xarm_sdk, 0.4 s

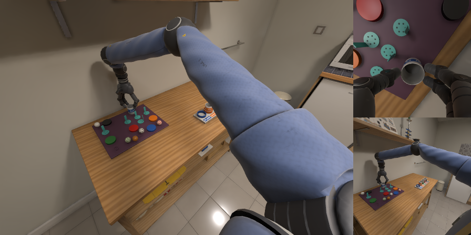R 990 -62 73, 0 -1 -100, 70 71 -1, 49, tips 0 -36 177, 15 35 178, -15 35 178. Base. Head -24 40. Camera 136 -38 626, 70 -31 -64, -41 -91 0
arm.set_servo_cartesian([990.1, -61.7, 73.2, -179.5, 0.3, 135.3])
arm.set_gripper_position(274)
arm.move_thumb(0.0, -36.2, 176.9)
arm.move_index(15.2, 35.5, 178.0)
arm.move_middle(-15.2, 35.4, 178.2)
base.move(0.0, 0.0, 0.0)
head.move(-24.2, 39.8)

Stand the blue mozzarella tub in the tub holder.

arm.set_servo_cartesian([989.5, -61.6, 61.9, -179.6, 0.3, 135.3])
arm.set_gripper_position(158)
arm.move_thumb(0.0, -22.6, 173.3)
arm.move_index(15.2, 25.6, 175.7)
arm.move_middle(-15.2, 25.3, 175.9)
